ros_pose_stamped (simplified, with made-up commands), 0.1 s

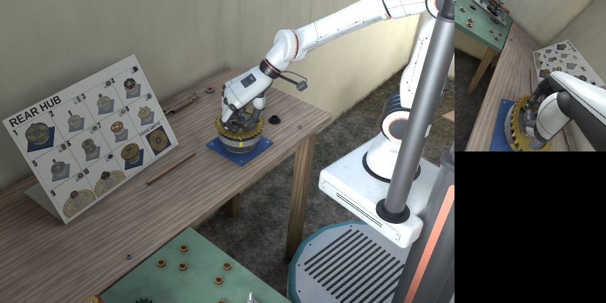R 402 313 93, 15 2 -99, 24 97 6, 3, tips 25 49 155, 26 84 156, 9 62 106, -14 57 94, -31 55 85. Base. Camera -481 1053 957, 61 -47 -64, -62 -78 -1
pose: {position: {x: 0.4024, y: 0.3125, z: 0.0930}, orientation: {x: 0.124, y: 0.989, z: 0.020, w: 0.073}}
gripper: {position: 0.0027}
thumb: {thumb_x: 0.0245, thumb_y: 0.0490, thumb_z: 0.1546}
index: {index_x: 0.0259, index_y: 0.0841, index_z: 0.1561}
middle: {middle_x: 0.0092, middle_y: 0.0619, middle_z: 0.1057}
ring: {ring_x: -0.0141, ring_y: 0.0573, ring_z: 0.0938}
little: {little_x: -0.0305, little_y: 0.0553, little_z: 0.0850}
base: {forward: 0.0000, left: 0.0000, turn_left: 0.000}

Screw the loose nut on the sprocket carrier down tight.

pose: {position: {x: 0.3988, y: 0.3156, z: 0.0924}, orientation: {x: 0.050, y: 0.996, z: 0.025, w: 0.071}}
gripper: {position: 0.0028}
thumb: {thumb_x: 0.0246, thumb_y: 0.0489, thumb_z: 0.1546}
index: {index_x: 0.0258, index_y: 0.0842, index_z: 0.1562}
middle: {middle_x: 0.0092, middle_y: 0.0620, middle_z: 0.1059}
ring: {ring_x: -0.0142, ring_y: 0.0573, ring_z: 0.0944}
little: {little_x: -0.0302, little_y: 0.0553, little_z: 0.0852}
base: {forward: 0.0000, left: 0.0001, turn_left: 0.000}
